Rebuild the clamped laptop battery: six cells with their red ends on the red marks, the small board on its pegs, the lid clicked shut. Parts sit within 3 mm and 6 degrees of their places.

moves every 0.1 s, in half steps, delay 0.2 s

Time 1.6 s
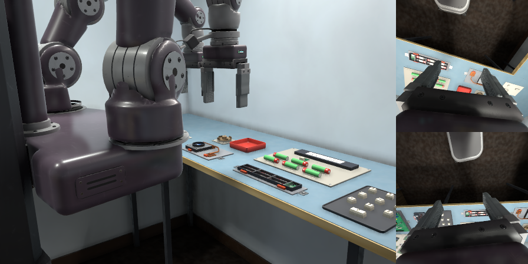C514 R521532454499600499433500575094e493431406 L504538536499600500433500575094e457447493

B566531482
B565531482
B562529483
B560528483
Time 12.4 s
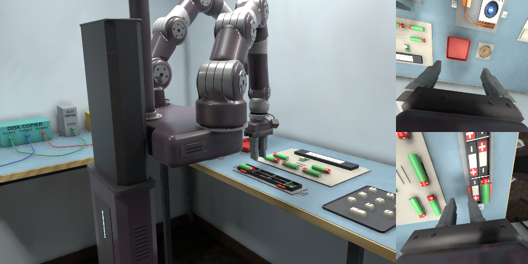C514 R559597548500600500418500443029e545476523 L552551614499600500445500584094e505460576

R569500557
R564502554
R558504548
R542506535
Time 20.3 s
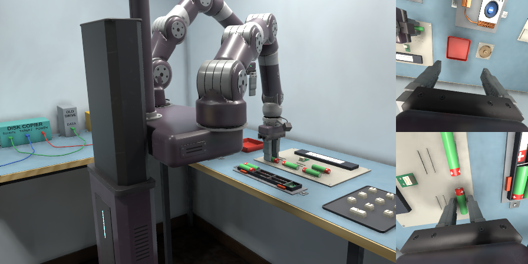C514 R572604561500600500417500444029e553488528 L552551614499600500445500584094e505460576

R499498497500500500485
hold
hold
hold
R498490495
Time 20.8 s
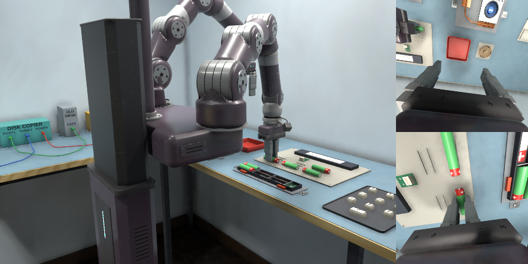C514 R572604560500600500417500444017e553488528 L552551614499600500445500584094e505460576

R495474488500500500495
R488464473
R478464449
R471472429
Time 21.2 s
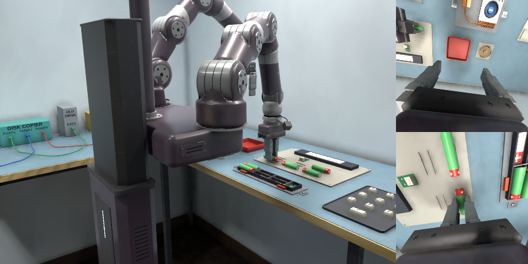C514 R572602560500600500417500444017e552486527 L552551614499600500445500584094e505460576

R466480417
R462490412
R462498412
R463504415
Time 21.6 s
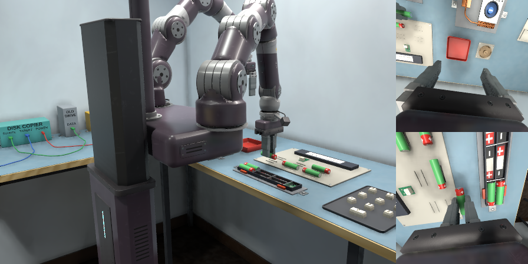C514 R566596546501600500417501444017e550476521 L552551614499600500445500584094e505460576

R466506421
R472508436
R480510454e510504503 Le502504501
R488508473e510504506
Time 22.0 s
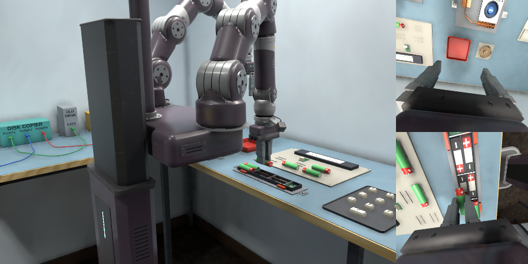C514 R559596530500600500417500444017e549472516 L552551614499600500445500584094e505460576

R495504488500498500500e507502504
Re502502501
hold
hold
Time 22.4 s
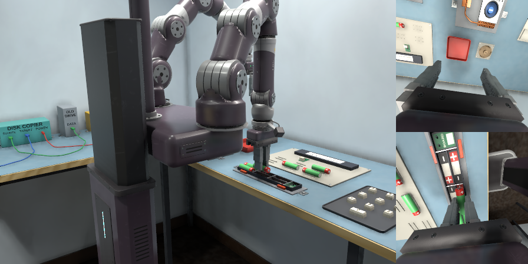C514 R555598522500600500417500444017e551472516 L552551614499600500445500584094e505460576

R499508497
R499518497
R499520497
R499516497
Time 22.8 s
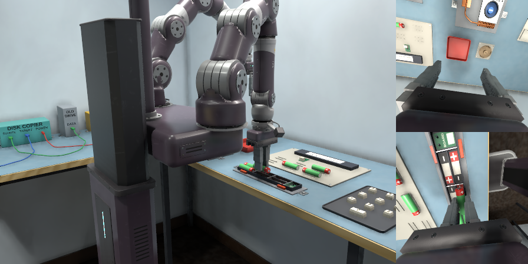C514 R555599522500600500418500443017e551473517 L552551614499600500445500584094e505460576

R498512499
R498508499
R499504497
R499504497
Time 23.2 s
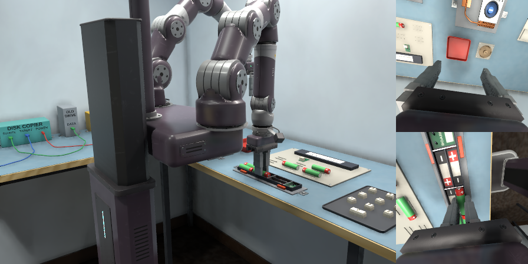C514 R555602522500600500418500443017e552476519 L552551614499600500445500584094e505460576

R499504497500502500500
hold
hold
R499500497
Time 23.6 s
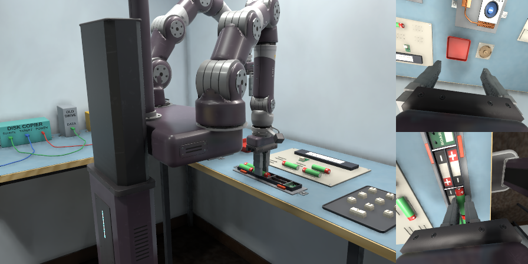C514 R555603522500600500417500444017e552477519 L552551614499600500445500584094e505460576

R499500497500500500510
R499498497500500500504
hold
hold
R498496499
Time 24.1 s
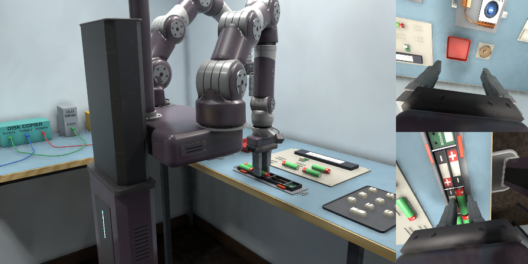C514 R555603522500600500417500444021e552477519 L552551614499600500445500584094e505460576

R498484499
R503474499
R521472512
R540478527500500500508
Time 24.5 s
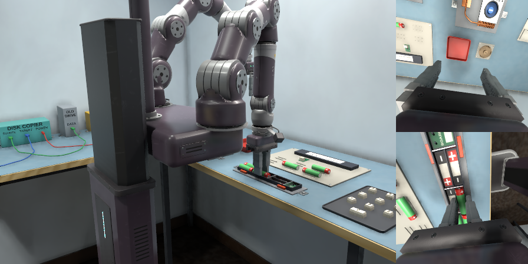C514 R555602522500600500417500444021e552475518 L552551614499600500445500584094e505460576

R556486538
R565492543
R569496545
R570498546
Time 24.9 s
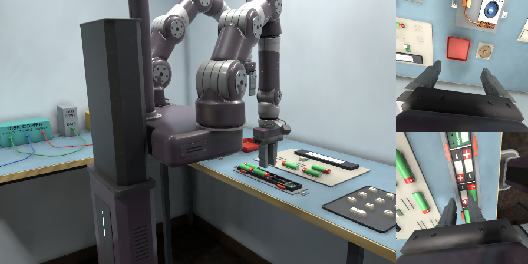C514 R563597527500600500417500444029e553472515 L552551614499600500445500584094e505460576

R565500543
R557504537
R543506529
R529506518
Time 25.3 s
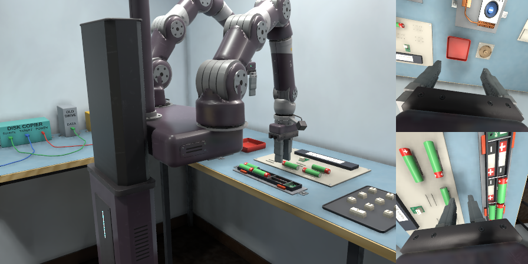C514 R578597537499600500417499444029e559477516 L552551614499600500445500584094e505460576

R514502508
R502500501
hold
hold
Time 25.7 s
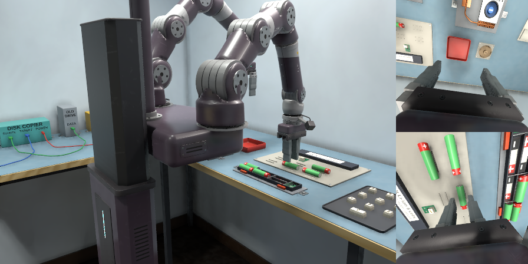C514 R585598542499600500417499444029e562481517 L552551614499600500445500584094e505460576

R498514499
R497528498
R497526498
R499516497
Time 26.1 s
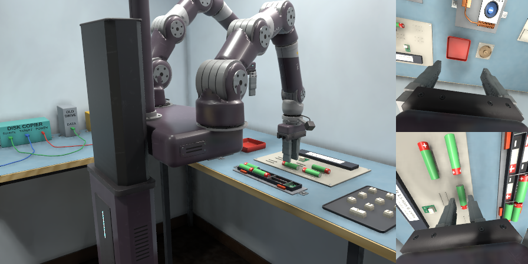C514 R584599542500600500417500444029e563481517 L552551614499600500445500584094e505460576

R499506497
hold
hold
R498498499500500500485
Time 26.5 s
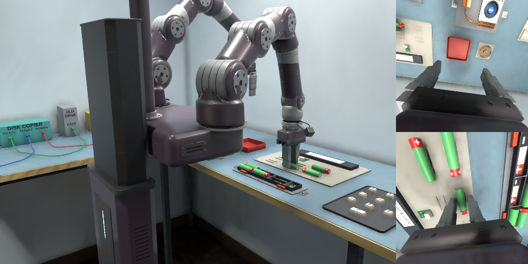C514 R584604542500600500417500444029e564485519 L552551614499600500445500584094e505460576

hold
hold
hold
R497490496
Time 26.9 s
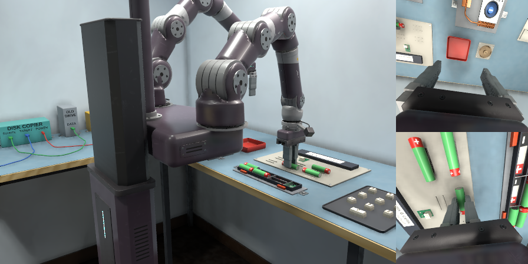C514 R584603542500600500417500444017e563485519 L552551614499600500445500584094e505460576

R494476494500500500495
R479464484497500505500
R459460470492500509500
R441470458490498513500
R431484452488500516500
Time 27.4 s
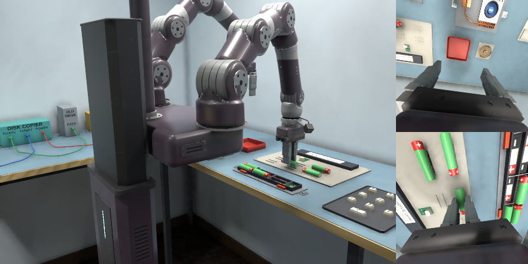C514 R582599540498600499417498444017e562481517 L552551614499600500445500584094e505460576

R427496450487500520500
R431506452487500520500
R445512460489500515500
R459512470491500511500
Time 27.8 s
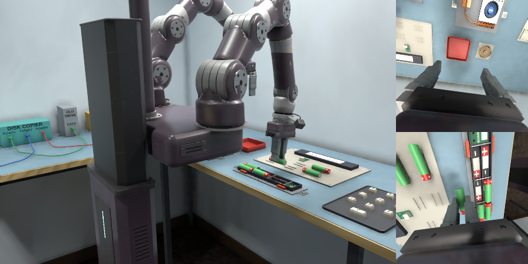C514 R569596531487599491418485444017e558476515 L552551614499600500445500584094e505460576

R478508483496500507500
R491504492
hold
hold
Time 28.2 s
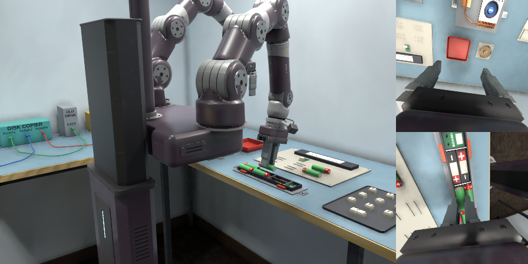C514 R560598525480597486420475445017e558477517 L552551614499600500445500584094e505460576

hold
R498508499
R496516500
R497518501
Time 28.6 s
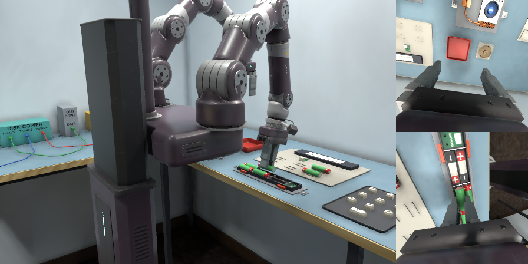C514 R560598525479597486420475446017e558477517 L552551614499600500445500584094e505460576

R498514499500500500510
R499506497500500500504
R497504496
hold
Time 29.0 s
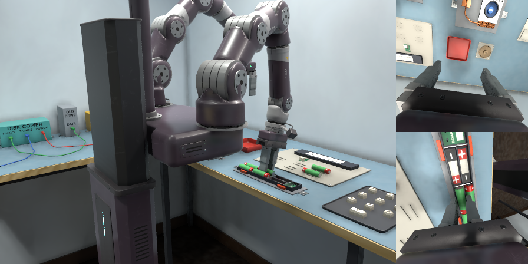C514 R560602526479597486420474446026e559480518 L552551614499600500445500584094e505460576

R499500497501500498500
R499490497509500489500
R499478497517500478500
R494476494521500471500e470458492 Le502504501
R485486489518500471500
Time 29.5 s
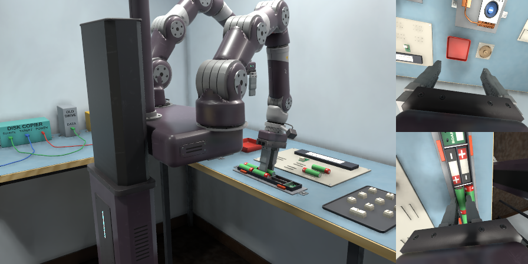C514 R560602526480597486420475446021e558479518 L552551614499600500445500584094e505460576

R487500490513500482500
R491512495
R497518496e499518502
R497518496e495520493 Le502496501
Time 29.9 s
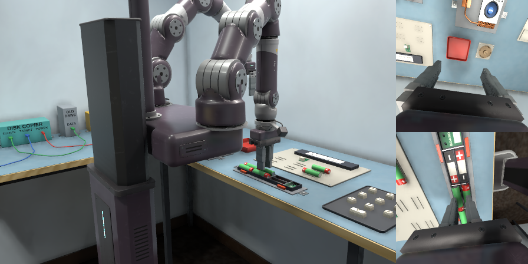C514 R558598524499600499417499444021e552473517 L552551614499600500445500584094e505460576

R497512496
hold
hold
hold
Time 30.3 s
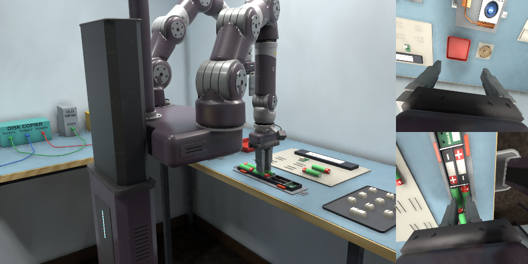C514 R557601524501600501417501444021e552475516 L552551614500600500446500584094e505460576

R499496497
R504482497e502486497 Le500502500
R529478502
R555482508500500500508
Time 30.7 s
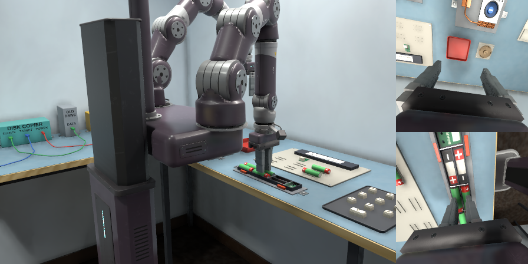C514 R557601524500600500417500444021e552475516 L552551614499600500445500584094e505460576

R578490512
R591494510
R594498509
R595498510
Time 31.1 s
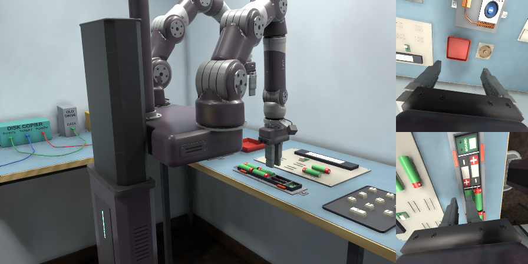C514 R568597525500600500417500444021e557473513 L552551614500600500445500584094e505460576

R594498512
R593500511
R588502510
R579502510
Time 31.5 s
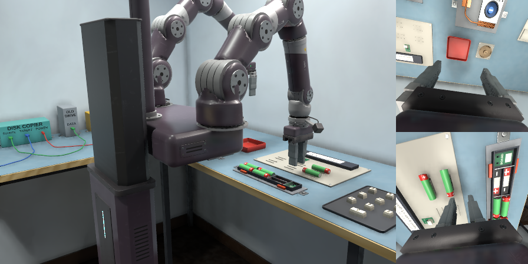C514 R588597528499600500417500444029e567477509 L552551614500600500445500584094e505460576

R560504508499502497500
R539504504
R518504501
hold
